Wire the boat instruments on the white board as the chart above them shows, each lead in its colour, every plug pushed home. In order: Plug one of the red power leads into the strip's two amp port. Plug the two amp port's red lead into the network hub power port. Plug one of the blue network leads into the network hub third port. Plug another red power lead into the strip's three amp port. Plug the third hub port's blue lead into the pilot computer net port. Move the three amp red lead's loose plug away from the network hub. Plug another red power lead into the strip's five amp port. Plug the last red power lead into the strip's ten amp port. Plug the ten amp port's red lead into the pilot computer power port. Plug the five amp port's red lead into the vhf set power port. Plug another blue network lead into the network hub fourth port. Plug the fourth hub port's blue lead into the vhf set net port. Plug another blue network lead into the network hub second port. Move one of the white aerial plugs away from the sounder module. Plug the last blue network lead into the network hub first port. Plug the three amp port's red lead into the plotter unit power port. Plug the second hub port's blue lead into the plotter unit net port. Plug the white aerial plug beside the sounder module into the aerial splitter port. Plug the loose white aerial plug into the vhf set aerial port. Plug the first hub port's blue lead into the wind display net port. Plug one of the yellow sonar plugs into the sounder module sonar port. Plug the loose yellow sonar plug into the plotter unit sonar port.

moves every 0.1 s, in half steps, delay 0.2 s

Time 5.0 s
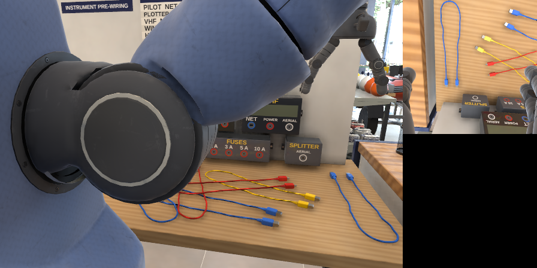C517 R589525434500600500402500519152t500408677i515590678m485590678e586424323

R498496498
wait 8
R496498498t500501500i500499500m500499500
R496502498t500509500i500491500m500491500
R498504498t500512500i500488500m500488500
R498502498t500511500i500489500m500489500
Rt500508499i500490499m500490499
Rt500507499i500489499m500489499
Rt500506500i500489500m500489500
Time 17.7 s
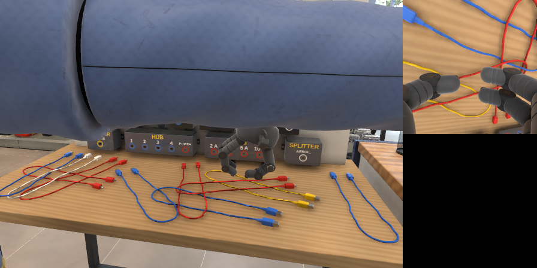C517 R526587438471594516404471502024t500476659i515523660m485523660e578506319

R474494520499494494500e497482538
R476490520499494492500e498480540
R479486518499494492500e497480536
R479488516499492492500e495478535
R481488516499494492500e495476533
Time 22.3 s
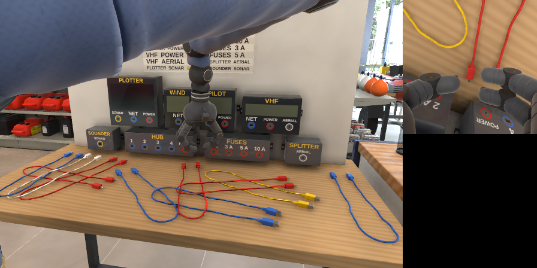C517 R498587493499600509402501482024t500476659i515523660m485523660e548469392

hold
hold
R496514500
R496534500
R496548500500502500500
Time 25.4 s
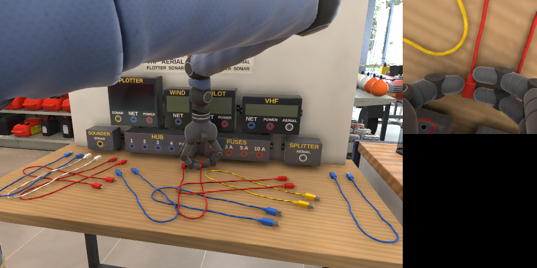C517 R499604494500600510401501489011t500481659i515512660m485516660e547479397

Rt500522486i500483490m500480489
Rt500522485i500483490
Rt500522485
R498494498t500523485i500483490m500479489
R498478498
R500458498500504500500
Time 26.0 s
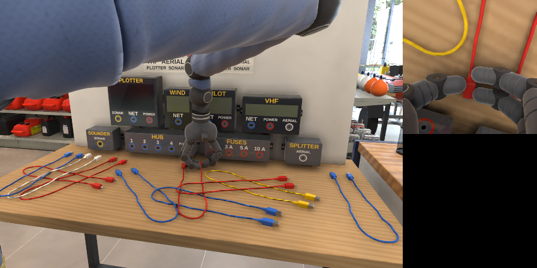C517 R499604494500600510401501489007t500484658i515511659m485515660e547479397

R503436494502516500500
R513430487504528502500t500523484i500482489m500478488e514472473
R532456477504532500500
R546492476504532500500
R536516497502520500500
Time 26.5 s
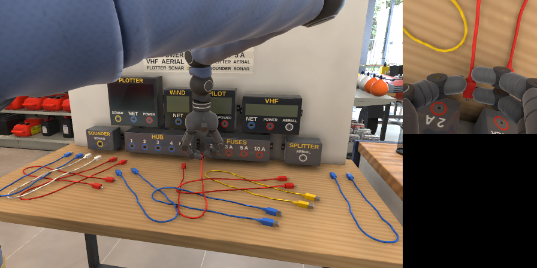C517 R501593493501599511400501499006t500484659i515511660m485515660e549474392

R520522520
R504512520
R499500508
hold
hold
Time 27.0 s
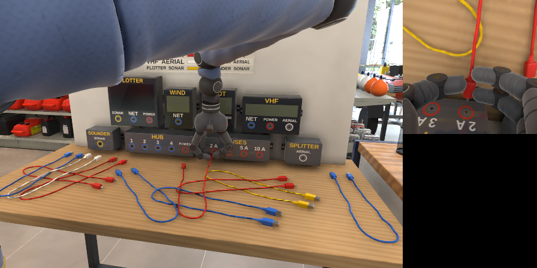C517 R508596493503599512401501514006t500484659i515511660m485515660e552476390

hold
hold
R499500516
R501502530
R501502534
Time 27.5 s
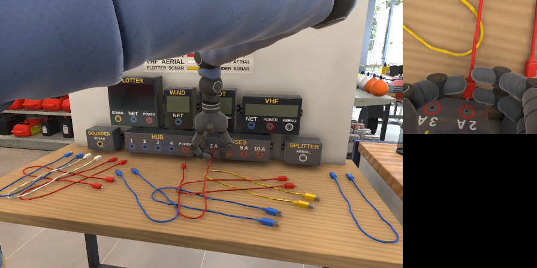C517 R509595493503599513401501514006t500484659i515511660m485515660e552476390

R502500528
R501496516
hold
hold
hold
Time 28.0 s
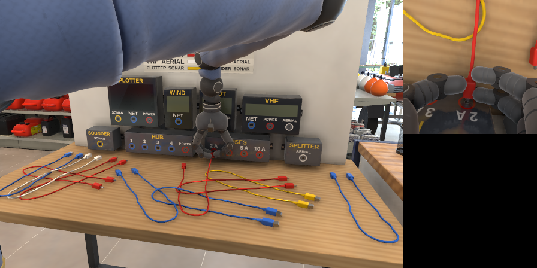C517 R510596499503599512401501514006t500484659i515511660m485515661e549477394

hold
R499500506
R499500512
R499498516
R502498518500500502500
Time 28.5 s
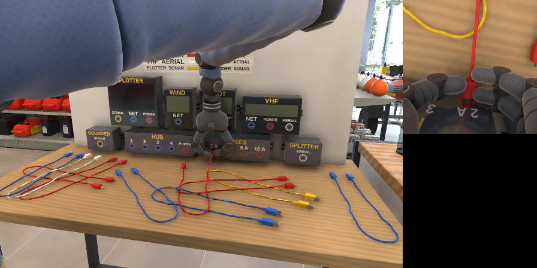C517 R510596500503599513401501514006t500484659i515511660m485515660e548477395

R501500516e491502513
R501500516e489496513
Re489502513
hold
R501500516
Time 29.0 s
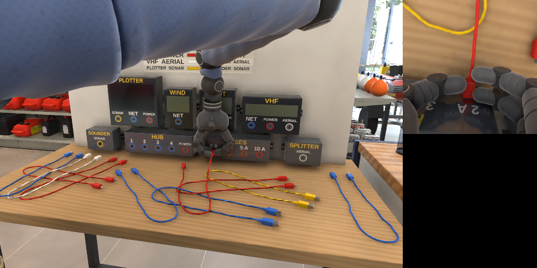C517 R510596502502599513401500514006t500484658i515511660m485515660e547477396

hold
R501500514
R499500508t500517489i500487492m500484491
R498500500t500505496i500499497m500495497
Rt500497500i500507500m500503500
R498496500t500496500i500508501m500504500
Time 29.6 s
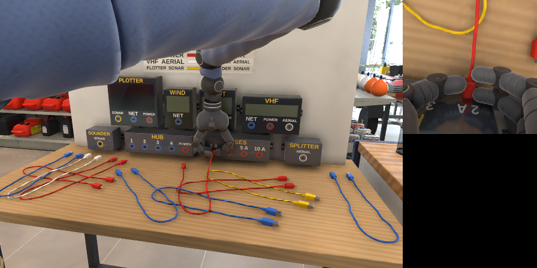C517 R510596502502599513401500514007t500484658i515511660m485515660e548477395

R495480494t500495501i500509502m500504500
R491460487i500504501m500503500
R476446478498494500500t500499500m500501500
R458444474498486500500
R433458474498478498500t500501500i500499500
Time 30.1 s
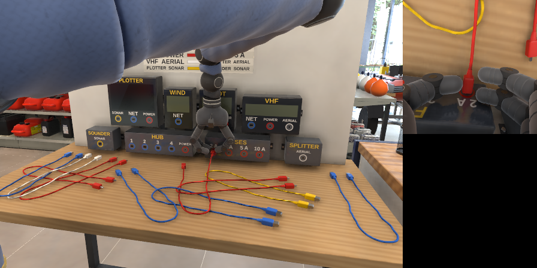C517 R509591501502599513401500514018t500479659i515520660m485520660e548475394

R416478475496470498500e480482520
R416496479494470501500e476488526
R426508480496474500500
R444518481498482500500
R460520483498488500500
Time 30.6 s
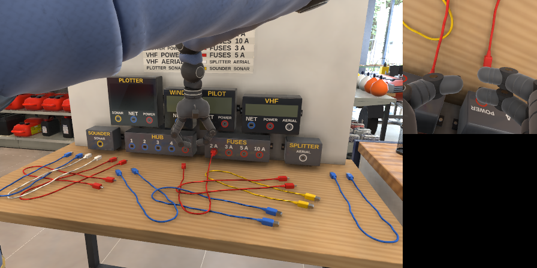C517 R491585495500599510400501491017t500479659i515519660m485520660e545469396

R479512490
R490502495
hold
R498496498500498500500
hold
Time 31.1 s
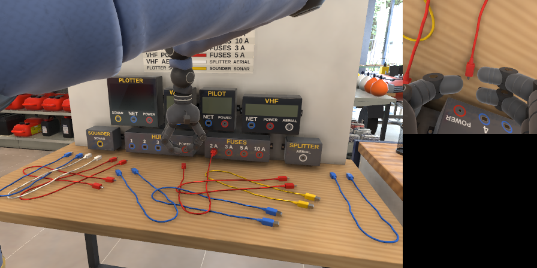C517 R484588492499600509401501484017t500479659i515519660m485520660e543470399

R498496500500500500500
hold
hold
R498520498t500497500i500504500m500503500
R498544498500502500500
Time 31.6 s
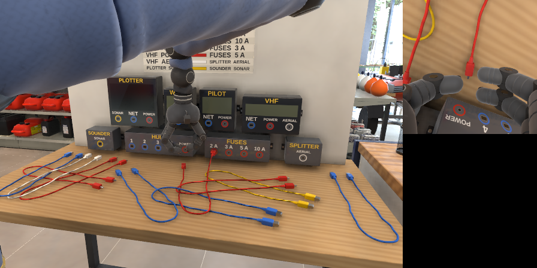C517 R484588492499600509401501483017t500479659i515519660m485520660e543470399

R498560498t500497500
R498558500e497532512
R498546498
R498528498
R498512498
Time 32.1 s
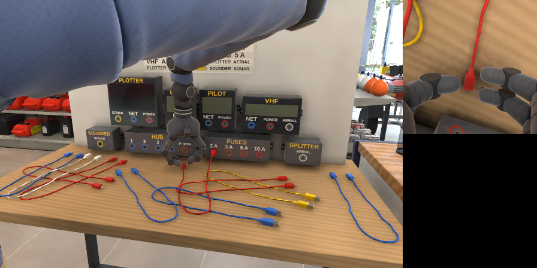C517 R484601492499600509401501484024t500476659i515523660m485522660e543476401

hold
hold
hold
R498498498t500506500i500495500m500495500
R498500496
Rt500506500i500495500m500495500
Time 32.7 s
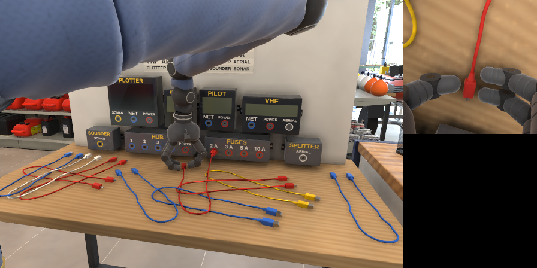C517 R484604492499600509401501484024t500476659i515523660m485522660e543479401

R498498498i500495500m500495500
Rt500503500i500495500m500495500
Rt500498500i500495500m500500499
Ri500495500m500501500
Ri500494500
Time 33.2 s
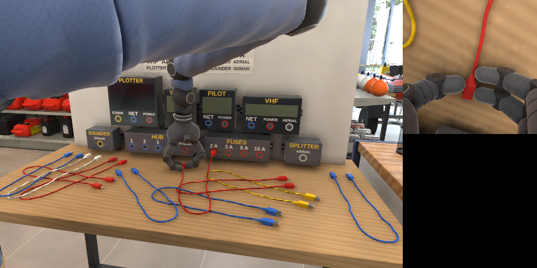C517 R484604492499600509401501484010t500483659i515515660m485516661e543479401

Ri500494500
Rt500501499i500499499
Rt500511495i500493495m500492496
Rt500519489i500487491m500485492
Rt500524485i500482488m500480489
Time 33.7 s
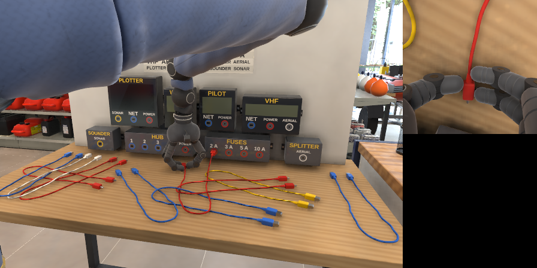C517 R484604492499600509401501484011t500480659i515510661m485517660e543479401

hold
R498494498i500481488
R498480498t500522485i500481489m500480489
R498464498500502500500
R496446498500510500500
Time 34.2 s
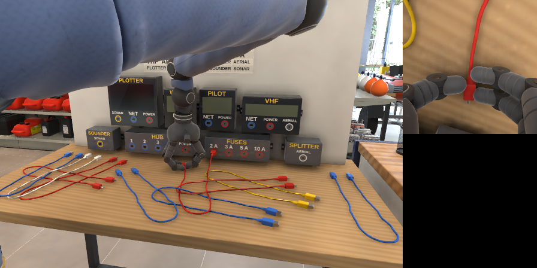C517 R484604492499600509401501484006t500484658i515510659m485516659e543479401

R494436501500522500500
R486434505500534500500e488472505
R479446514498540500500
R482484526498536500500
R489524533500526500500
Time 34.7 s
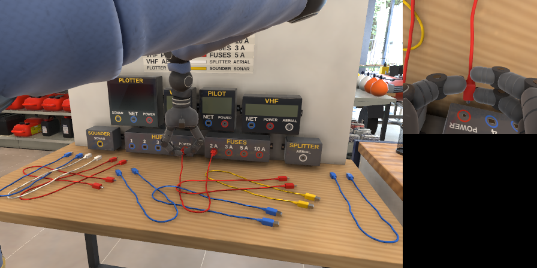C517 R482590493500600510400500503006t500484658i515510660m485515660e543473400

R497538530500514500500
R502530524
R501514512
R498502502
hold
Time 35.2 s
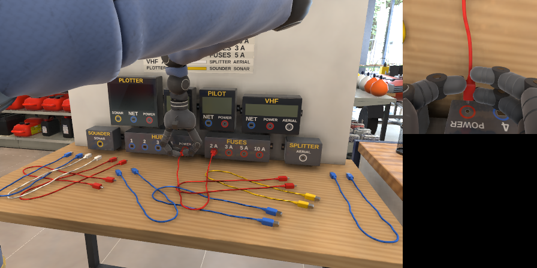C517 R481596500502600508402500519006t500484658i515510660m485515660e538476407

hold
R498498500
R499498510500502498500
R502500522
R502500526
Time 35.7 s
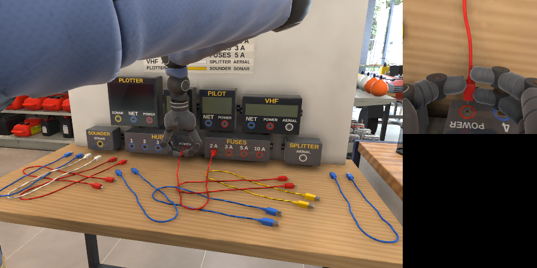C517 R481596501502600509402500519006t500484658i515510660m485515660e538477407

R502498522502500500500
hold
R498496502
hold
hold
